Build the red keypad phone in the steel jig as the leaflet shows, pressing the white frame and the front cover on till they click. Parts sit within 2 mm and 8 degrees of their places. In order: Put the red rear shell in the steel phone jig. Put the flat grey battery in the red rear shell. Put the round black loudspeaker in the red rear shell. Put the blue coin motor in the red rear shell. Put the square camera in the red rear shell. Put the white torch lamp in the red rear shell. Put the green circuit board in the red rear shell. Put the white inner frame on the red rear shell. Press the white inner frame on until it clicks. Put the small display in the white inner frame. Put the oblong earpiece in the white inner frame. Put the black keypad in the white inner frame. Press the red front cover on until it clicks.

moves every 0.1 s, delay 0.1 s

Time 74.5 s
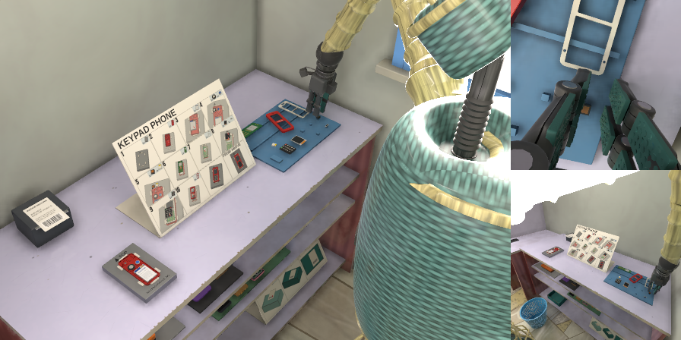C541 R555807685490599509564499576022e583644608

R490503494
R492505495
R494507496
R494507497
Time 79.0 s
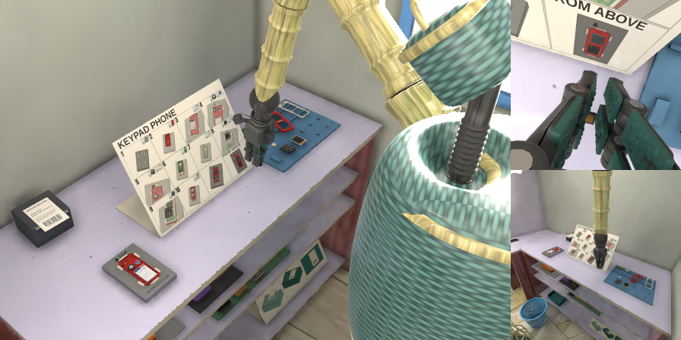C541 R499801604490599510564499577012e530627577

R467500456
R465496449
R464496447
R463497449
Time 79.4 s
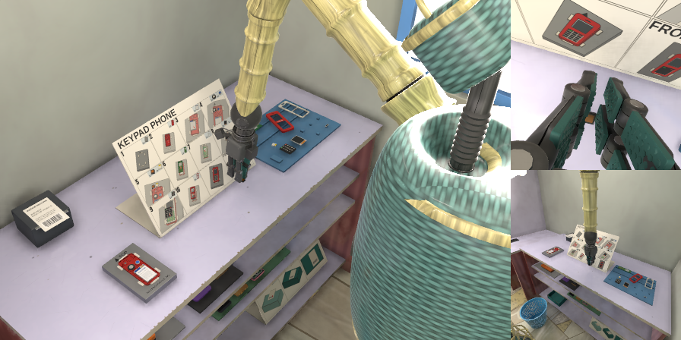C541 R484801586490599509564499577012e512625558

R465499452
R467501456
R468502462
R469503462
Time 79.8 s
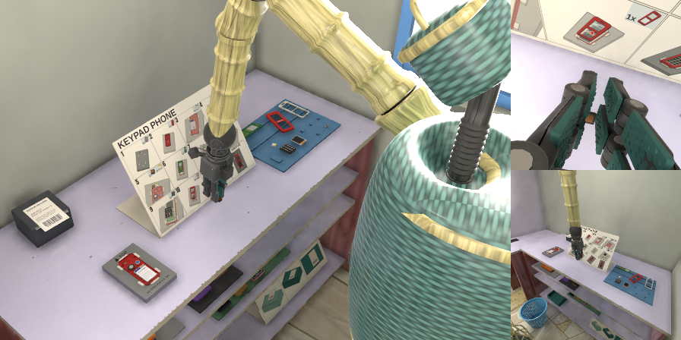C541 R469801565490599510564498577012e500627543

R467500456
R464497452
R463498453
R463499458
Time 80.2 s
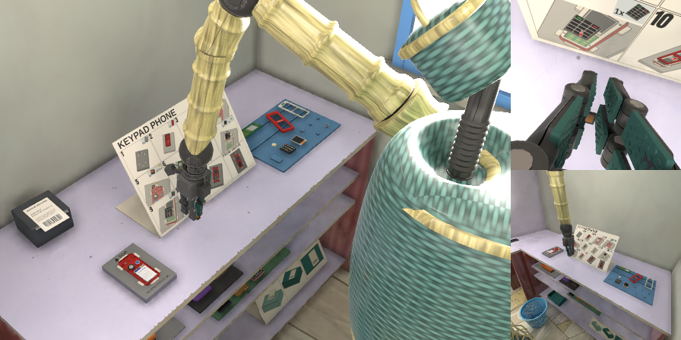C541 R453801546490599510564498577012e491628525

R461500463499500501500e488507472
R458500464e489508478
R456499464e489510479
R454498467e488513479
